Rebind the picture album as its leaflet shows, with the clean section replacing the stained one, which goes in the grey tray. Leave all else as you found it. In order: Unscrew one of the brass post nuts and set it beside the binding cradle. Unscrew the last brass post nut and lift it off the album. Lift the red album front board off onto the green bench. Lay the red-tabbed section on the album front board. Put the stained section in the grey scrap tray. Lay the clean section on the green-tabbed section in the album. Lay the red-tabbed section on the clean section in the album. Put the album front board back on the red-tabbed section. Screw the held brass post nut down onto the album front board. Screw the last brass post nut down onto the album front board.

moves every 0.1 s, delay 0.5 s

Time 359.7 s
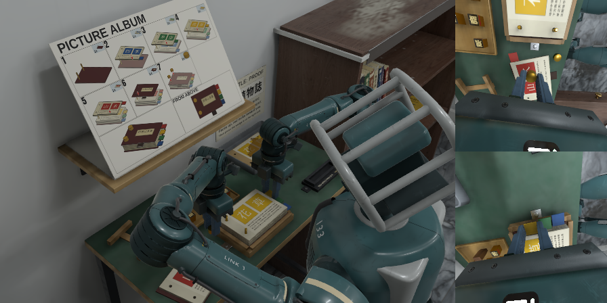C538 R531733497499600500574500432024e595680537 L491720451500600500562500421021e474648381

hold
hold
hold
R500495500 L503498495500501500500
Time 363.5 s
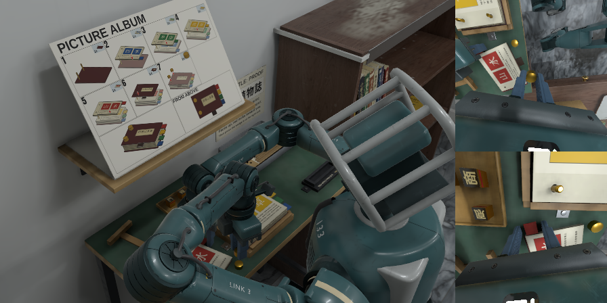C538 R484742461501600500588500453040e541682509 L507710425500600500547500412021e476641358

hold
hold
R500499500
R500494500
R500488500499500501500
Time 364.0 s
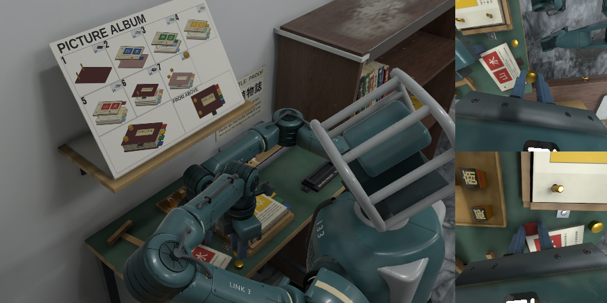C538 R484742461500600500588500453025e541682509 L507710425500600500547500412021e476641358

R500485500
R500486500
R500492500
hold
hold
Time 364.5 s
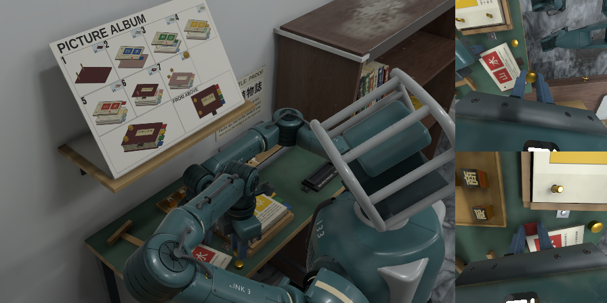C538 R484742461501600501588500453024e541682509 L507710425500600500547500412021e476641358

R507489502501506501500
R516477505502511503500
R522469511502514503500e519478516
R526468518500515501500 L500501501
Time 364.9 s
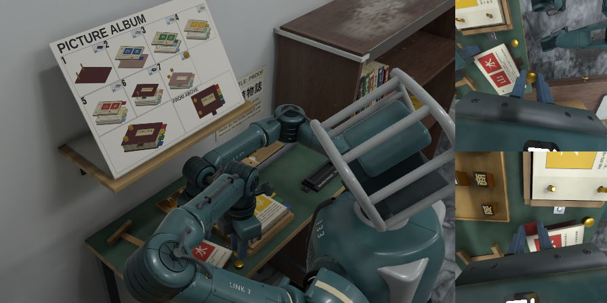C538 R484736461500600500588500453024e542679510 L507710425500600500547500412021e476641358

R531474526499512499500 L494504509500499500500
R535483533498508499500 L488507520500497500500
R538492539498504500500 L481511531500494501500
R541499543498501500500 L477515538500493501500
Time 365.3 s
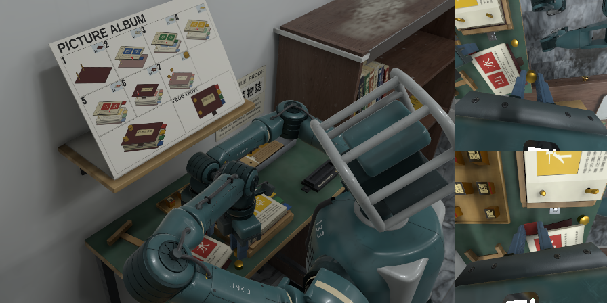C538 R487732462497600502584503446024e544676512 L507710425500600500547500412021e476641358

R543503545 L476516541501492501500e498507534
R542505544499499500500 L477515539501493500500e499507532
R540507544499499499500 L481511531501494500500
R536509542499499497500 L486508522500496501500
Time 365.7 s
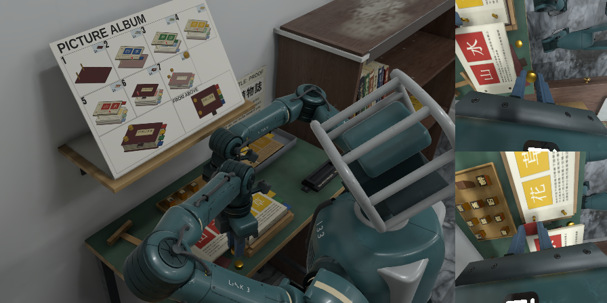C538 R500721472497600502573504432024e557670522 L505711429501600500549500413021e475642361

R527508533500499497500 L492504511500498501500
R518506523500499498500 L498501503
R509504512 L500500500501500500500
R502501504500500499500
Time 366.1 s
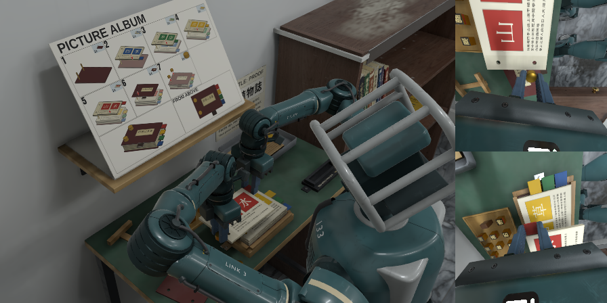C538 R518721491496600500573503431024e582674534 L495718445500600500558500419021e474646375

R499500500
hold
hold
hold
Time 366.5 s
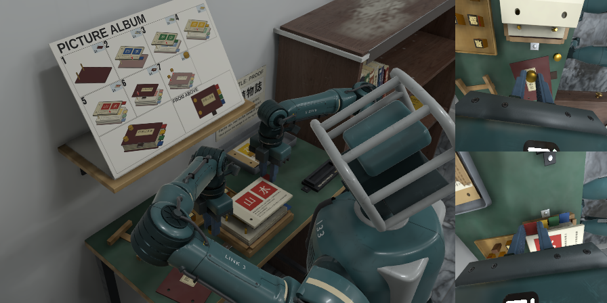C538 R530725506499600500574500433024e599678537 L491720451500600500561500421021e474647381

hold
R496500495
R491500490e489495499
R489500488
R490500490500500501500
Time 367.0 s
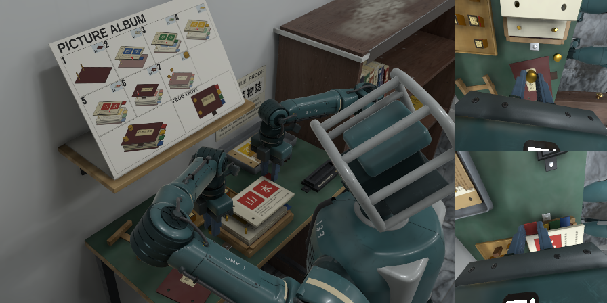C538 R531725507500600500574500433024e599678537 L491720451500600501561501421021e474647380

R494500494
hold
hold
hold
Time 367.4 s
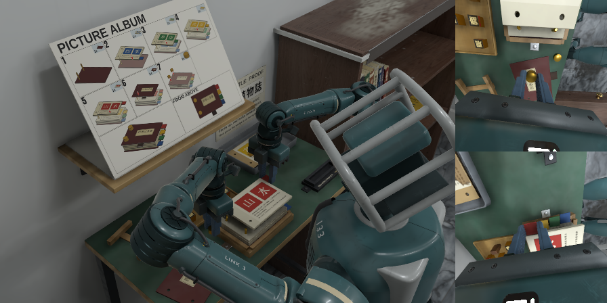C538 R528725504500600500574500433024e597677537 L491720451500600500561500421021e474647380

hold
hold
hold
R500503500
R500505500
